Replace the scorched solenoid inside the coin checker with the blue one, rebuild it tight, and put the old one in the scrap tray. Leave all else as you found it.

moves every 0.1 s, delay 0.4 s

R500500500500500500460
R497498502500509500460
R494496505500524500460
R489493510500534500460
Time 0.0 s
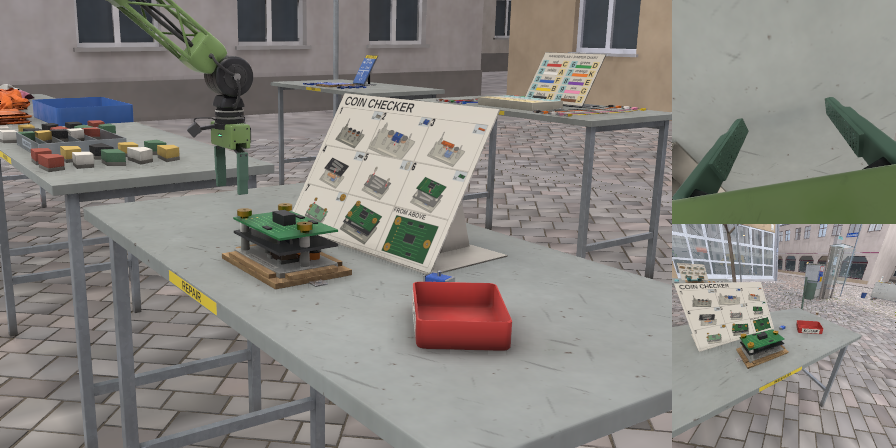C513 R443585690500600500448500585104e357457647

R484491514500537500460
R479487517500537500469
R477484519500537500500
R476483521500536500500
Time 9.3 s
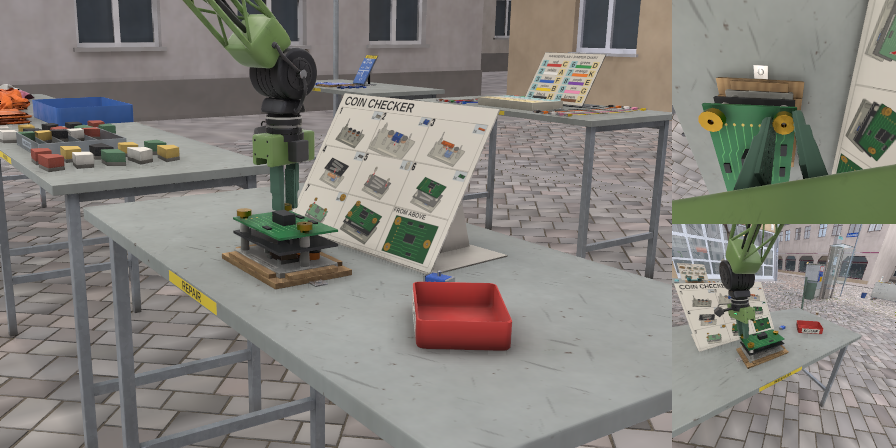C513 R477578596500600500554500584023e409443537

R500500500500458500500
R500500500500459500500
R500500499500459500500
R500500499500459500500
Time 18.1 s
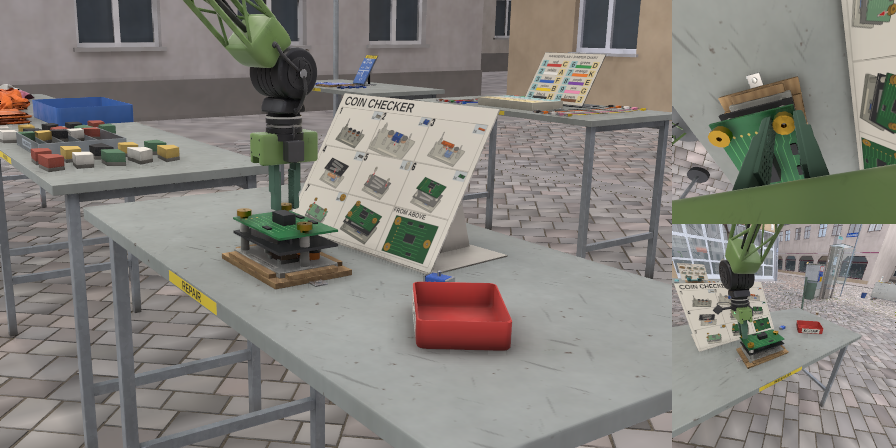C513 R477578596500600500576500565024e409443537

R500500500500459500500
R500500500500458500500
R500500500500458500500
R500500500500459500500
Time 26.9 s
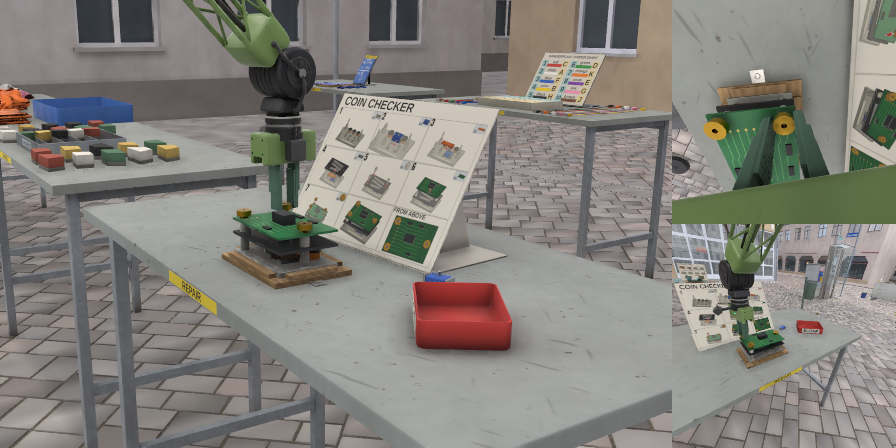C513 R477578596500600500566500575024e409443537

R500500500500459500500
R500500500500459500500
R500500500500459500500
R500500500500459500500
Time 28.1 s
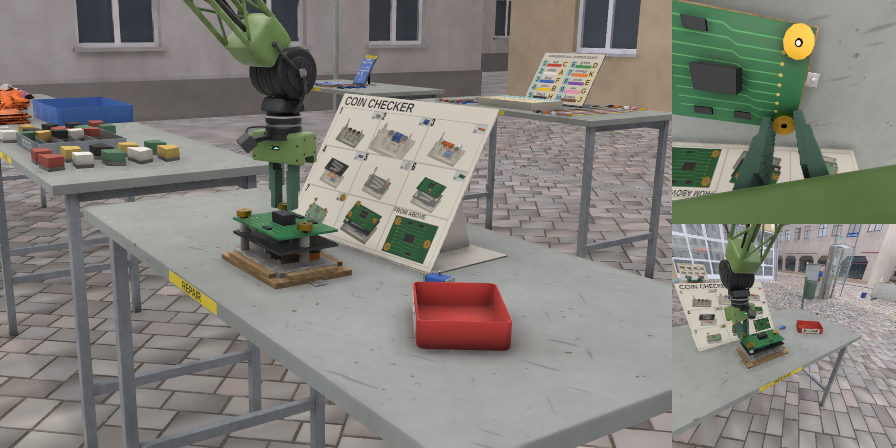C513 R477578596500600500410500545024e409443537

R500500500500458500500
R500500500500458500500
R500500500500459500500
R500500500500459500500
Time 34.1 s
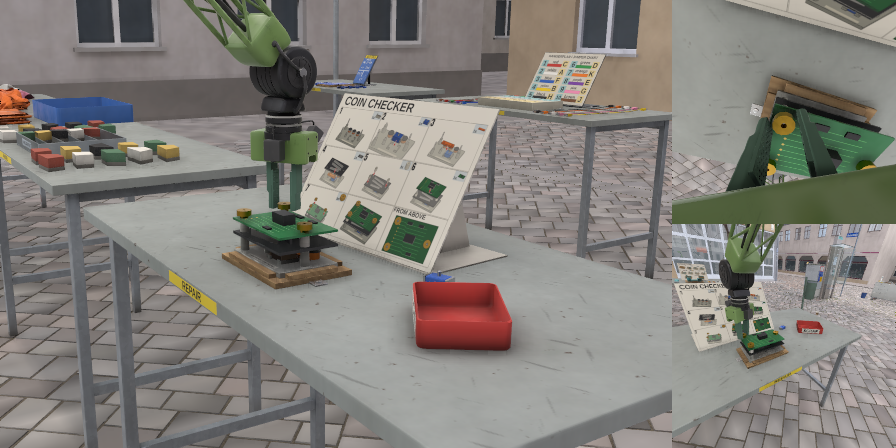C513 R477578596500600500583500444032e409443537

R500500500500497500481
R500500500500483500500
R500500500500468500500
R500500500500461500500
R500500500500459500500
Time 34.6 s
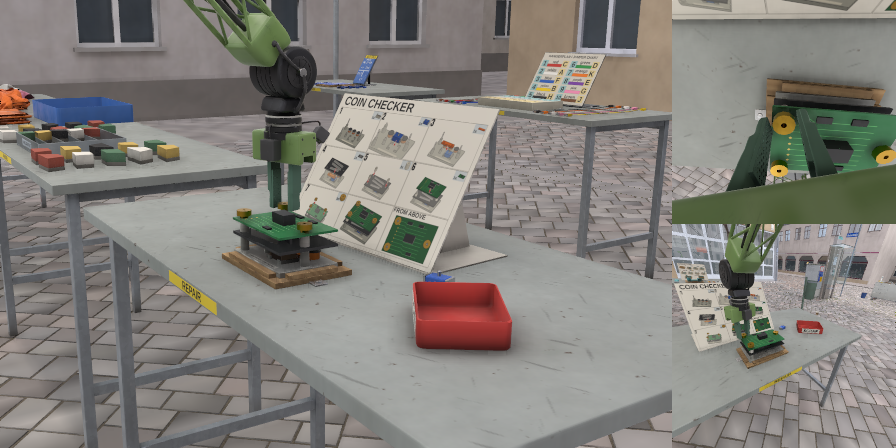C513 R477578596500600500578500437032e409443537

R500500500500458500500
R500500500500458500500
R500500500500459500500
R500500500500459500500
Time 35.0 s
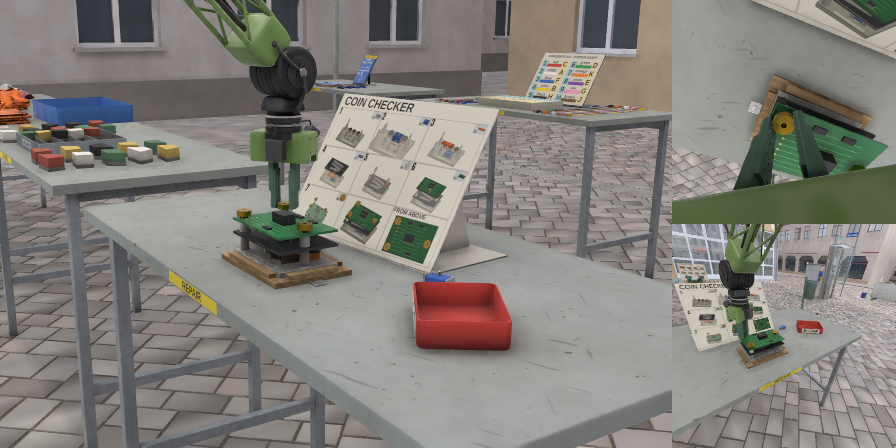C513 R477578596500600500598500478023e409443537

R500500500500459500500
R500500500500459500500
R500500500500459500500
R500500500500458500500
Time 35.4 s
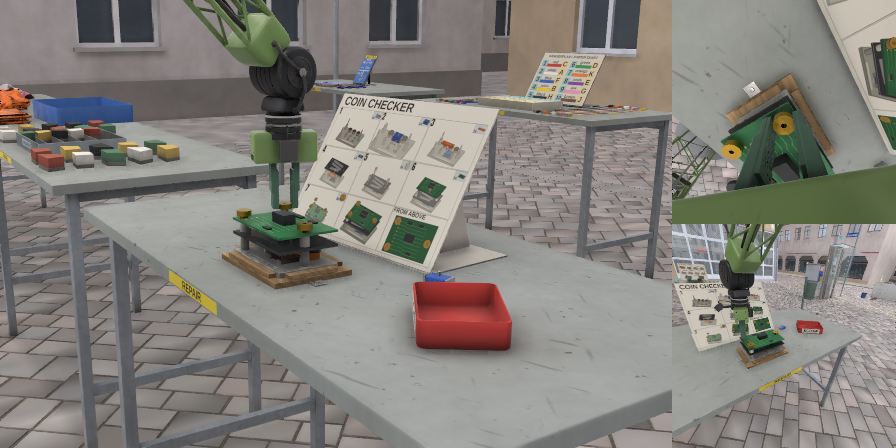C513 R477578596500600500592500538023e409443537

R500500500500458500500
R500500500500459500500
R500500500500459500500
R500500500500459500500
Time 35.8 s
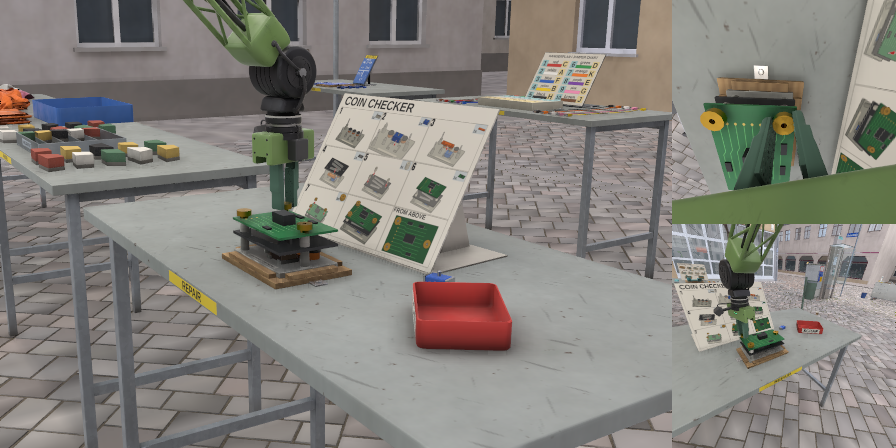C513 R477578596500600500554500584023e409443537

R500500500500459500500
R500500500500459500500
R500500500500459500500
R500500500500459500500
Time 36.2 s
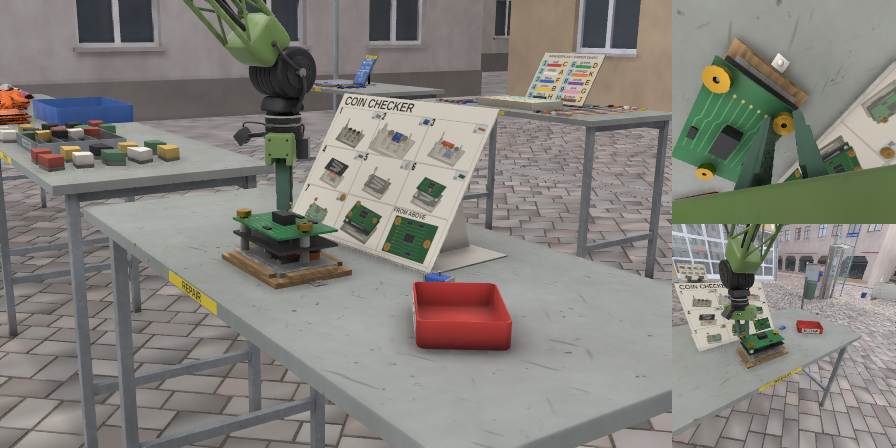C513 R477578596500600500496500600023e409443537

R500500500500458500500
R500500500500458500500
R500500500500459500500
R500500500500459500500
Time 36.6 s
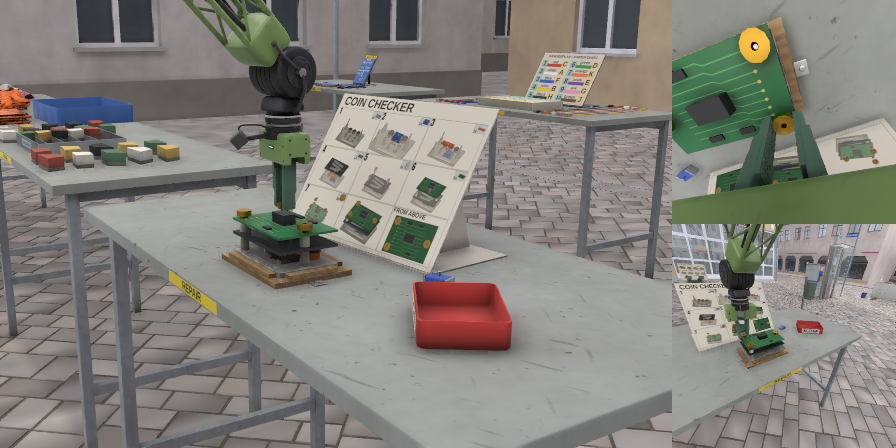C513 R477578596500600500440500580023e409443537

R500500500500459500500
R500500500500459500500
R500500500500459500500
R500500500500458500500
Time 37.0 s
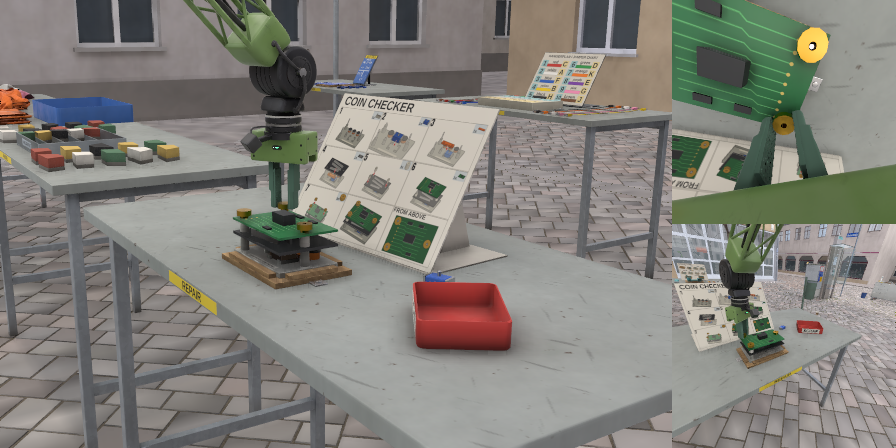C513 R477578596500600500405500531023e409443537

R500500500500458500500
R500500500500459500500
R500500500500459500500
R500500500500459500500
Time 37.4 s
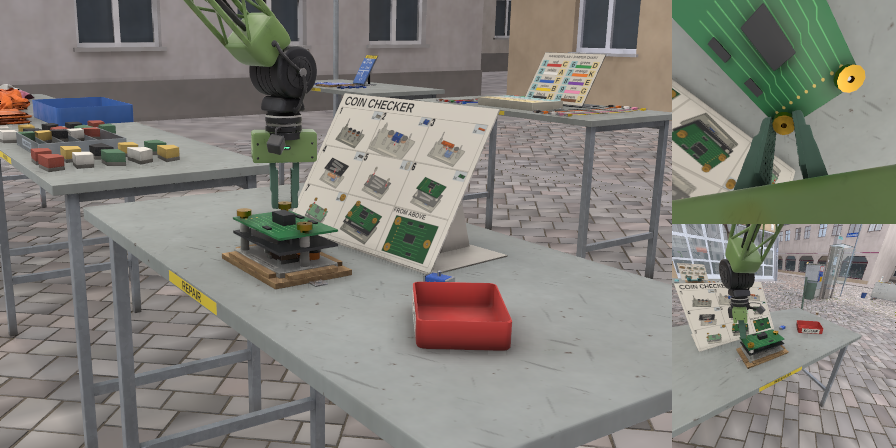C513 R477578596500600500404500471023e409443537

R500500500500459500500
R500500500500459500500
R500500500500458500500
R500500500500458500500
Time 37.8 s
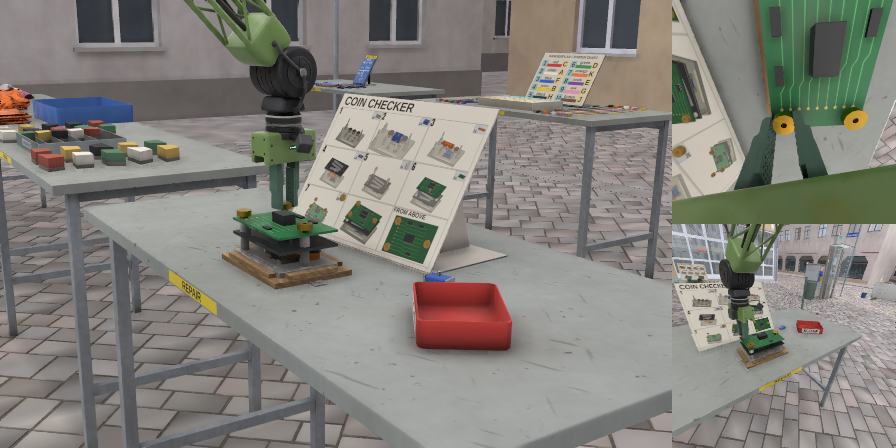C513 R477578596500600500438500421023e409443537

R500500500500459500500
R500500500500459500500
R500500500500462500500
R500500500500476500500
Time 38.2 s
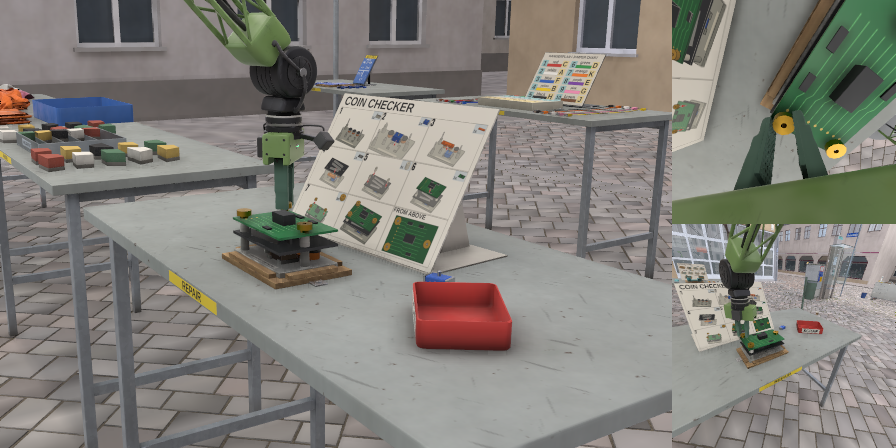C513 R477578596500600500495500400023e409443537

R500500500500491500500
hold
hold
R500500500500517500510
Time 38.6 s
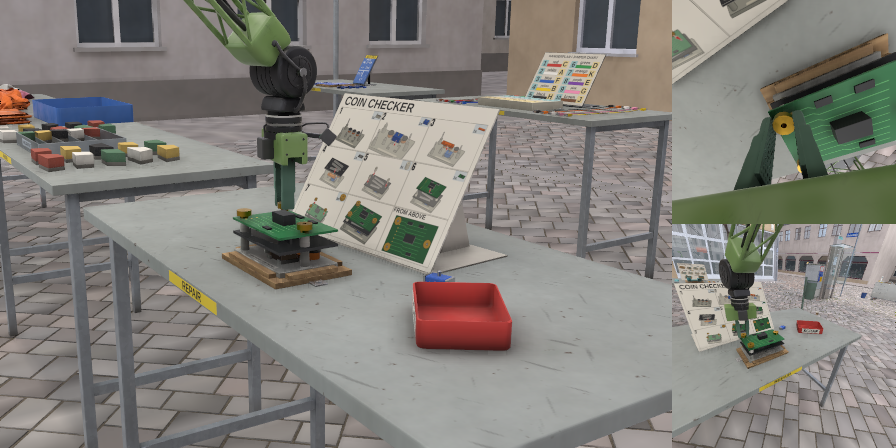C513 R477578596500600500548500413023e409443537

R500500500500534500509
R500500500500541500500
R500500500500541500500
R500500500500541500500
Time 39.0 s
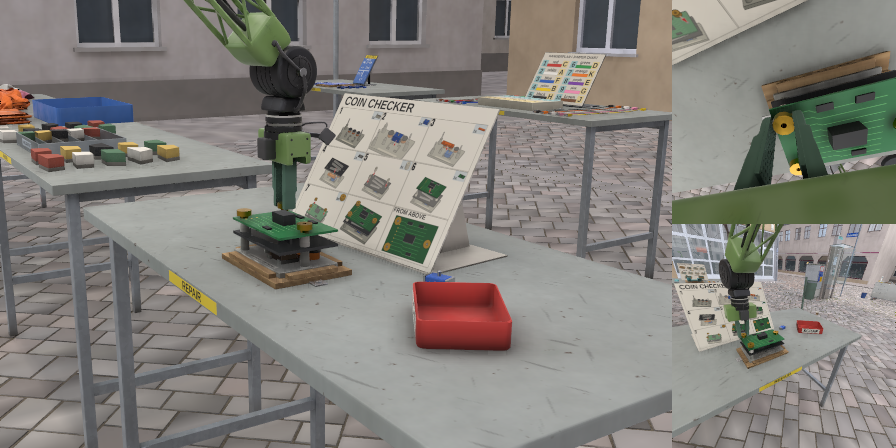C513 R477578596500600500549500413023e409443537

R500500500500541500500
R500500500500541500500
R500500500500541500500
R500500500500541500500
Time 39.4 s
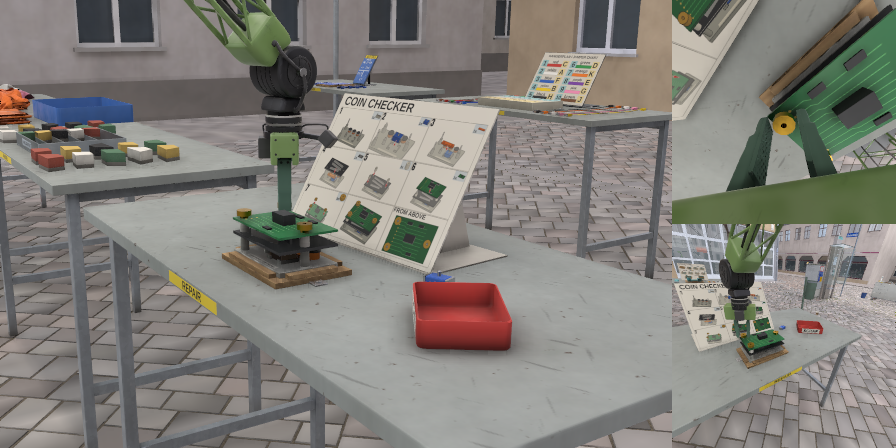C513 R477578596500600500492500400032e409443537

R500500500500541500500
R500500500500541500500
R500500500500541500500
R500500500500541500500
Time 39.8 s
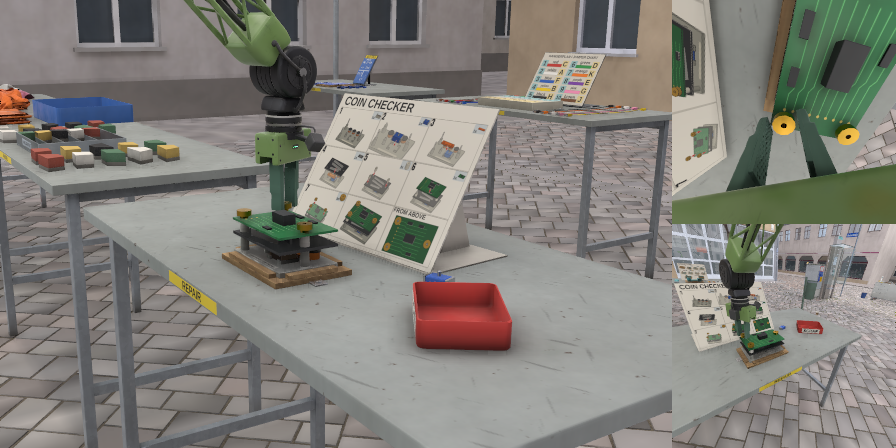C513 R477578596500600500437500423032e409443536

R500500500500541500500
R500500500500541500500
R500500500500541500500
R500500500500541500500
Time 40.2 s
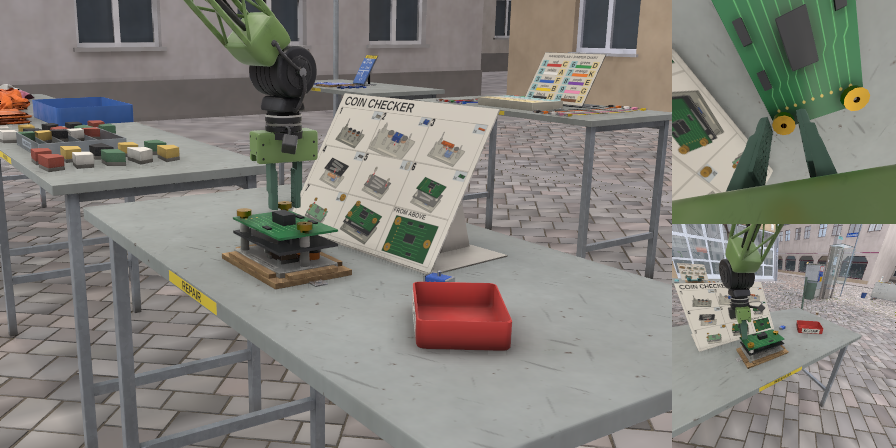C513 R477578596500600500404500472032e409443536

R500500500500541500500
R500500500500541500500
R500500500500541500500
R500500500500541500500
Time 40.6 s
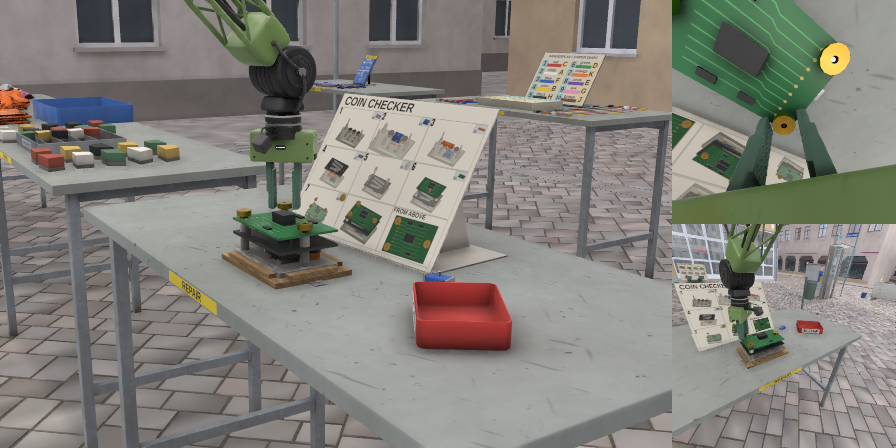C513 R477578596500600500405500532032e409443536

R500500500500541500500
R500500500500541500500
R500500500500541500500
R500500500500541500500
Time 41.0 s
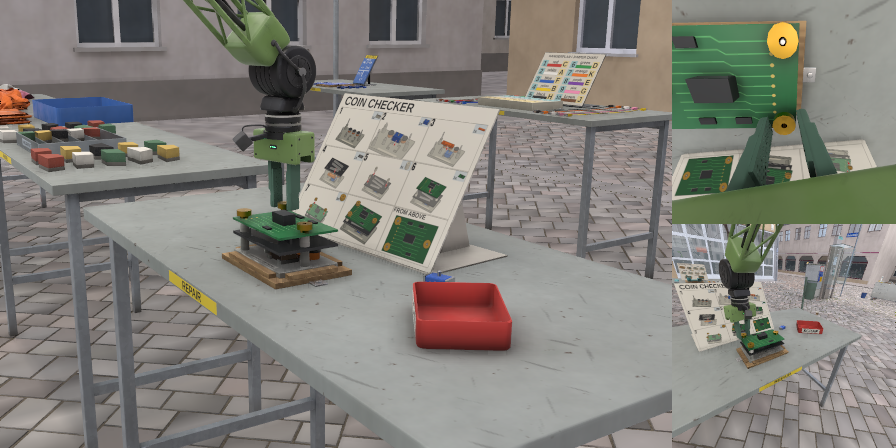C513 R477578596500600500440500580032e409443537

R500500500500541500500
R500500500500541500500
R500500500500541500500
R500500500500541500500
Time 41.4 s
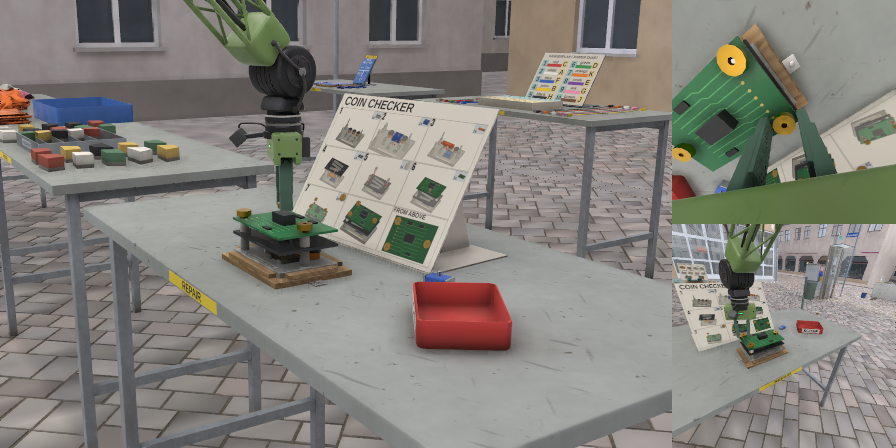C513 R477578596500600500497500600032e409443537

R500500500501541500500
R500500500501540500500
R500500500500527500500
R500500501500511500500
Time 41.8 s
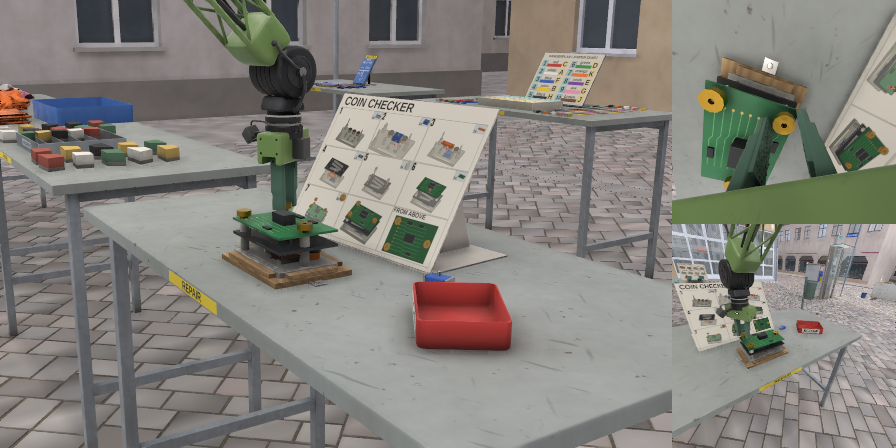C513 R477578596500600500554500584032e409443537

R500500500500502500500
hold
hold
hold
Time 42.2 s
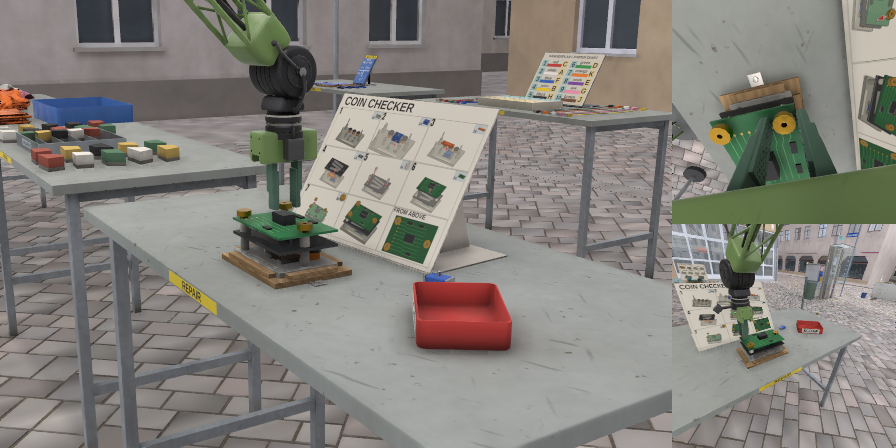C513 R477578596500600500586500551032e409443537

R500500500500483500481
R500500500500466500500
R500500500500458500500
R500500500500458500500
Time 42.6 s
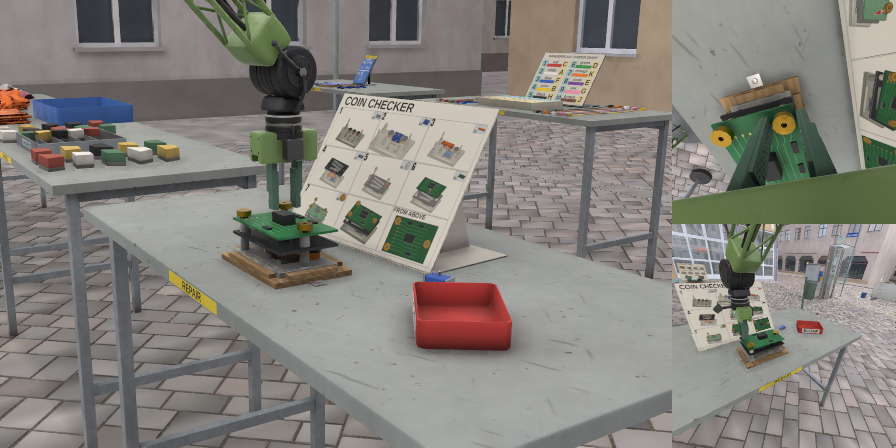C513 R477578596500600500587500550032e409443536

R500500500500458500500
R500500500500458500500
R500500500500458500500
R500500500500458500500
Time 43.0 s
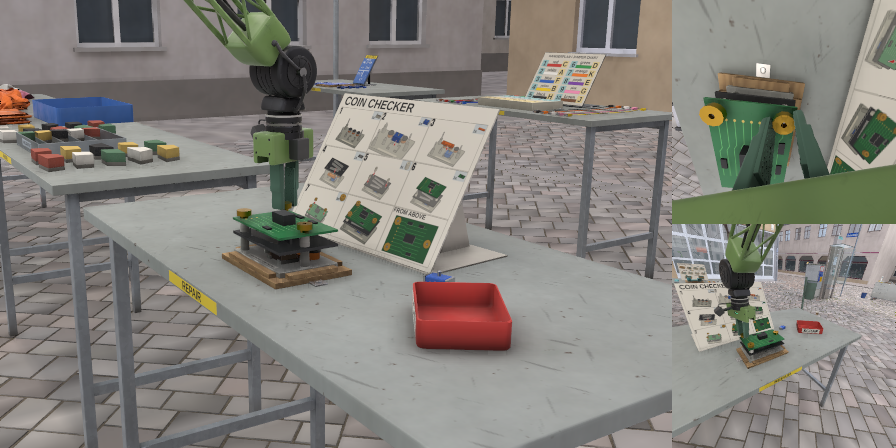C513 R477578596500600500547500588024e409443536

R500500500500458500500
R500500500500458500500
R500500500500458500500
R500499500500458500500
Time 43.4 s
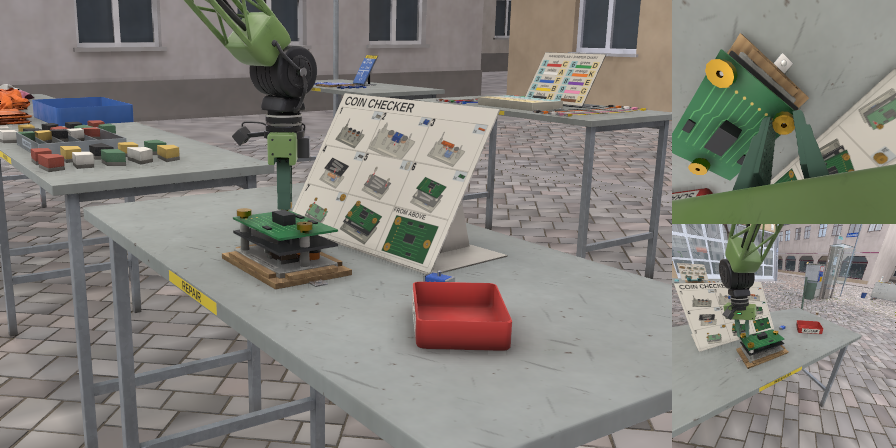C513 R477578596500600500488500599024e409443537

R500499500500458500500
R500499500500458500500
R500499500500458500500
R500499500500458500500
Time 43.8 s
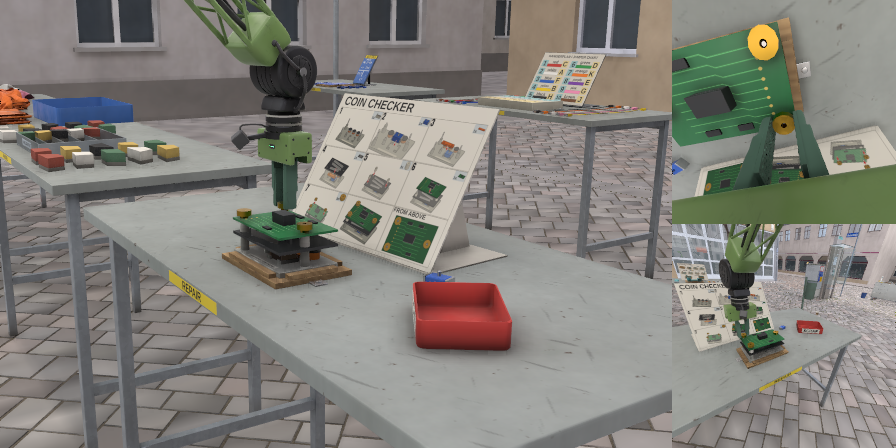C513 R477578596500600500432500574024e409443537

R500499500500458500500
R500500500500458500500
R500500500500458500500
R500500500500458500500
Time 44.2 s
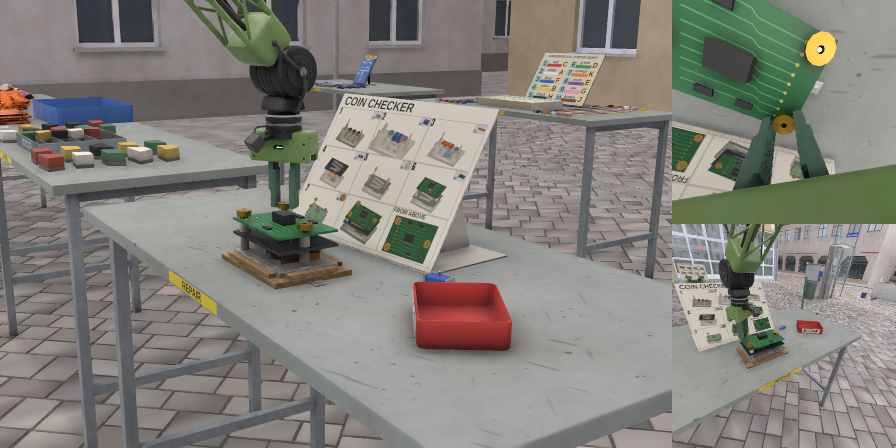C513 R477577596500600500402500521024e409443537

R500500500500458500500
R500500500500458500500
R500499500500458500500
R500499500500458500500
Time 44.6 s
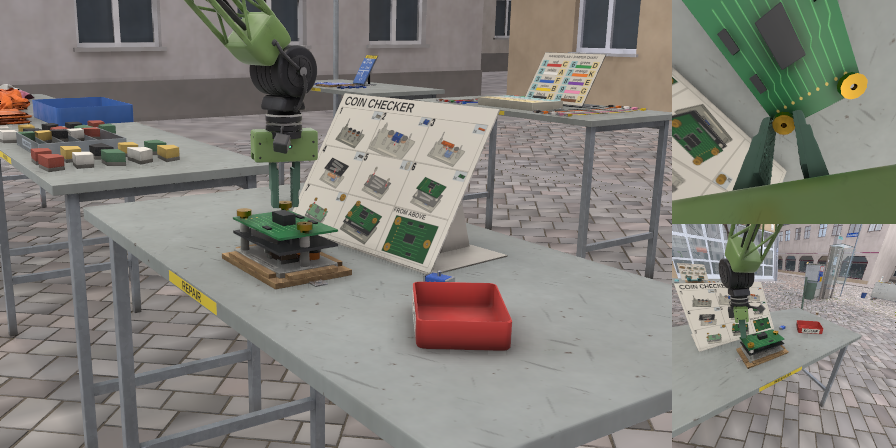C513 R477577596500600500408500460024e409443537

R500499500500461500500
R500498500500475500500
R500497500
hold
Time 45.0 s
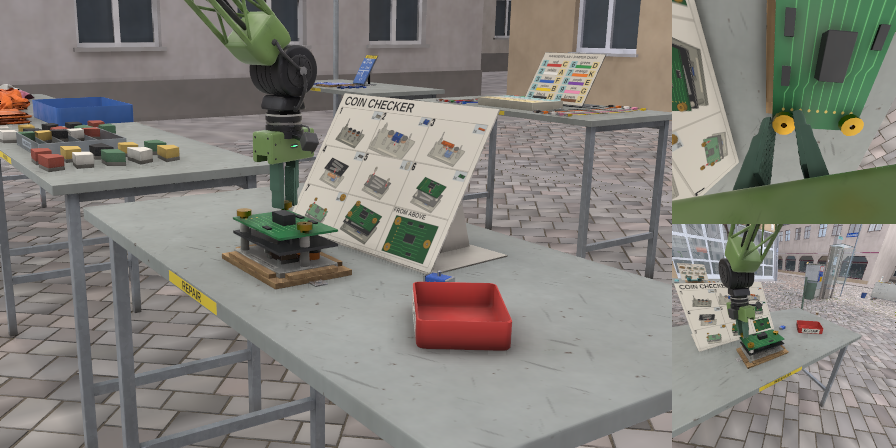C513 R477577596500600500449500414024e409443537

R500499500500500500500
hold
hold
R500496500500516500500
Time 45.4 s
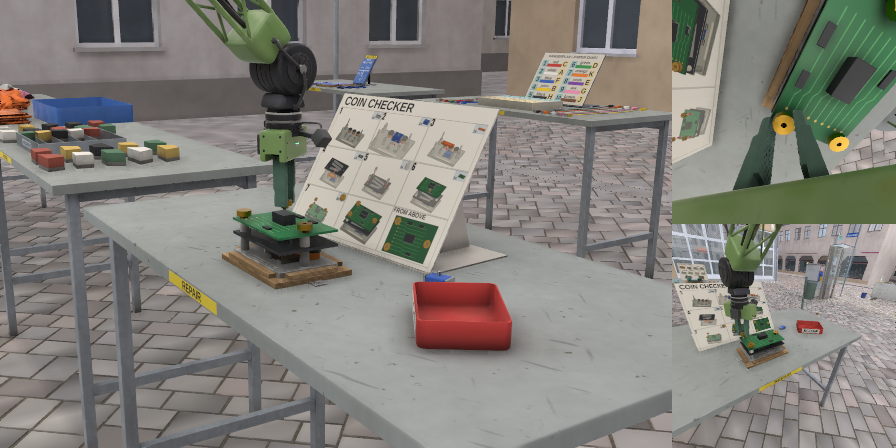C513 R477576596500600500469500405024e409442536

R502491498500531500500
R510485490500537500500
R521484480500538500500
R531489471500538500500
R536498466500538500500
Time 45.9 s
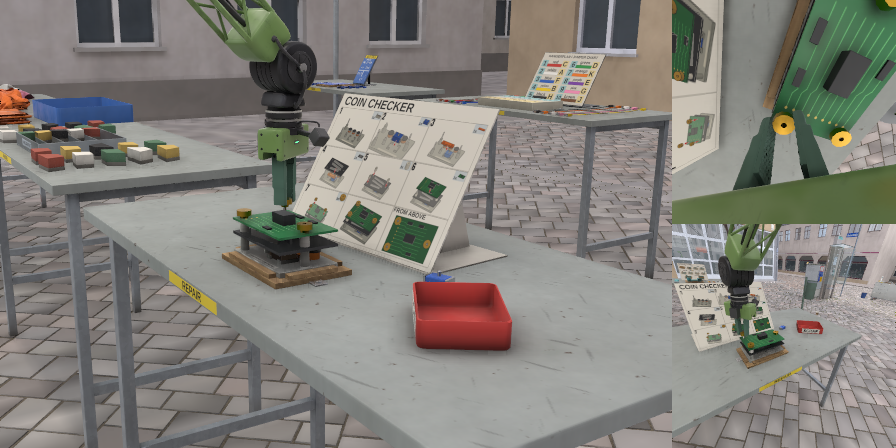C513 R478574596500600500449500414024e408442536

R538506464500538500500
R538510463500538500500
R537513464500538500500
R537517465500538500500
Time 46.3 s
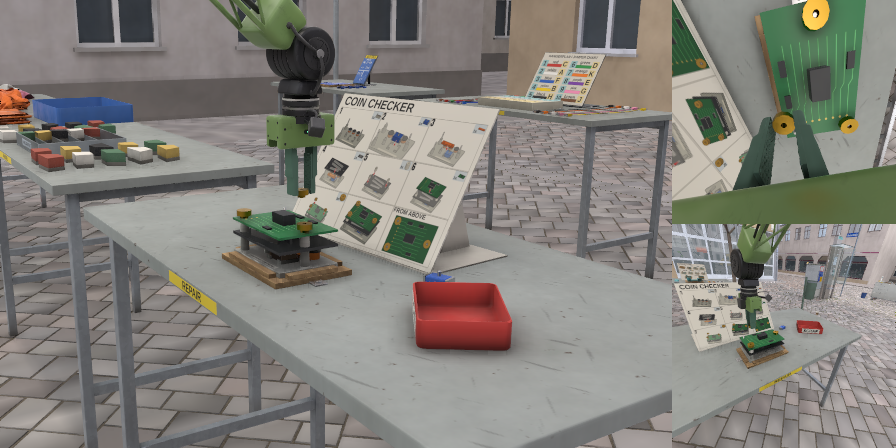C513 R489570585500600500411500454024e413441528

R536520466499538499500
R535523466499538499500
R532528469500538500500
R529531472500537500500
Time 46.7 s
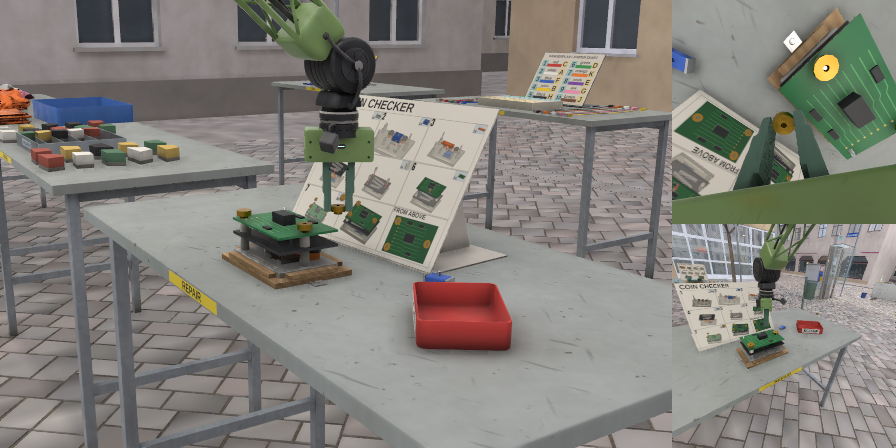C513 R505576569499600500400499509024e424446520

R521534480500537500500
R513532488500538499500
R506522494500538499500
R501512498500535500500
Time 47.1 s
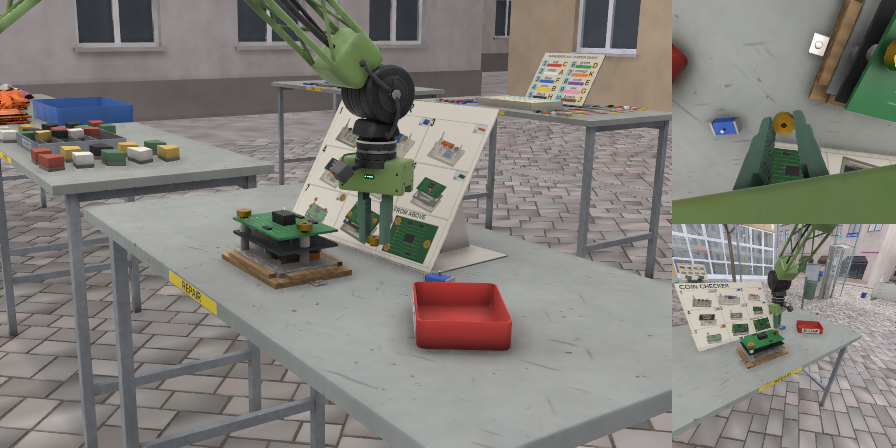C513 R518587556499600500420499561024e436454515

R499505500500523500500
R500503501
hold
hold
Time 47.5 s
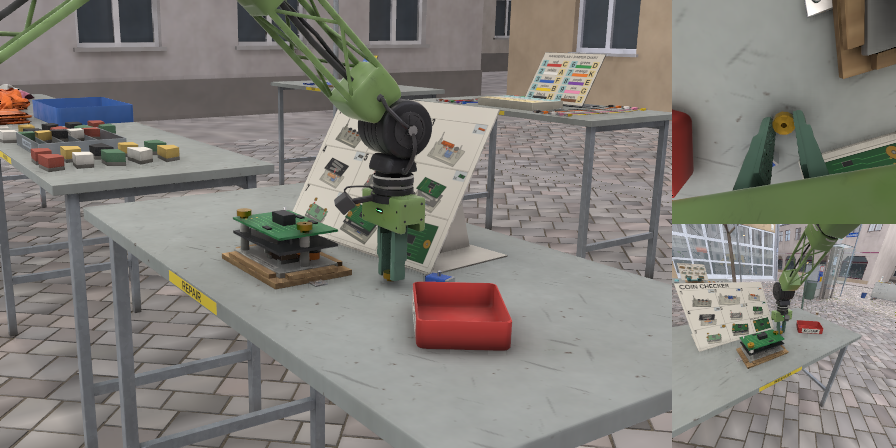C513 R522597552500600500463500593024e441460514

hold
R500501500500500500512
hold
hold
hold
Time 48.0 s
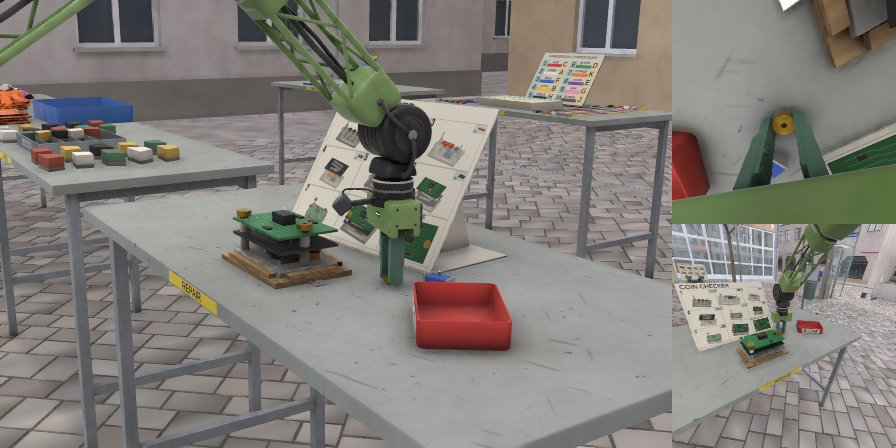C513 R522598553500600500471500596024e441461514

R500499500500501500500
R500496500500507500500
R500493500500515500500
R500489500500524500500
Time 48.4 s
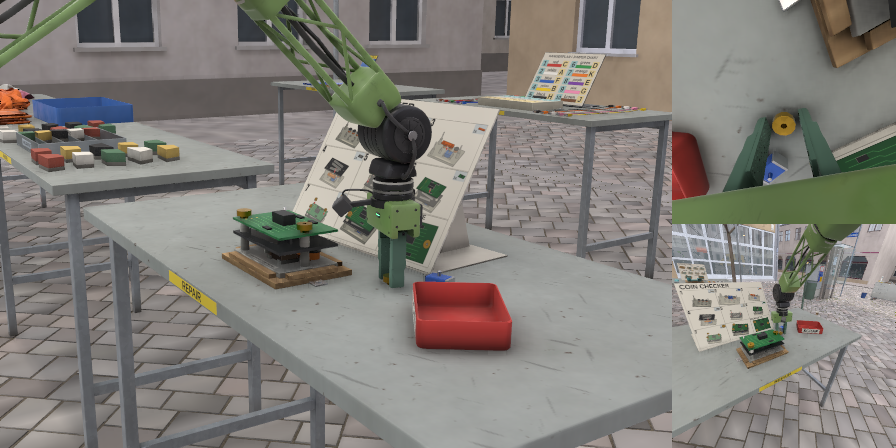C513 R522598553500600500471500596036e441461514

R499486501500530500500
R493477503500533500500
R485469507500534500500
R475466513500534500500
